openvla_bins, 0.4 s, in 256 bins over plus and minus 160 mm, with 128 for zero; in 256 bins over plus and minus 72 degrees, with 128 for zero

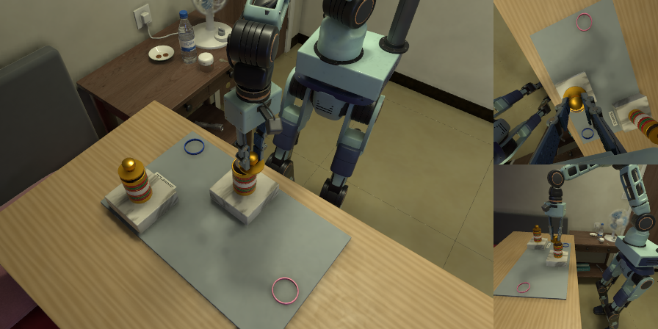R 10 -19 809, -1 62 78, -75 51 -41, 28. Base. Camera 830, 0 -63 -78

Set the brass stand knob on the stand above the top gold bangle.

118 117 142 128 128 128 0 128 128 128
